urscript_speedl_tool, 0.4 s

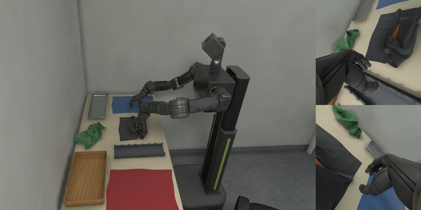R -98 979 1543, -6 100 0, -99 -6 -14, 33, tips 13 18 104, 17 63 105, 4 65 105, -10 64 102, -23 66 92. L -46 948 1227, 21 97 -11, 87 -23 -43, 40, tips 13 -13 105, 17 -66 105, 3 -66 106, -10 -68 103, -23 -69 92. Base. Camera 1069, 4 52 85, 100 -7 0

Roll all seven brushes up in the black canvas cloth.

speedl(in_tool([0.003, -0.022, -0.002, 0.07, 0.00, 0.00]), a=5) # right
rq_move(142) # right
set_thumb([0.000, -0.007, 0.000]) # right
set_index([0.000, 0.004, 0.000]) # right
set_middle([0.000, 0.000, 0.000]) # right
set_ring([0.000, 0.000, 0.000]) # right
set_little([0.000, 0.000, 0.000]) # right
speedl(in_tool([0.108, -0.122, -0.005, -0.36, -0.06, 0.18]), a=5) # left
rq_move(122) # left
set_thumb([0.000, 0.000, 0.000]) # left
set_index([0.000, 0.000, 0.000]) # left
set_middle([0.000, 0.000, 0.000]) # left
set_ring([0.000, 0.000, 0.000]) # left
set_little([0.000, 0.000, 0.000]) # left
set_base([0.000, 0.000, 0.000])
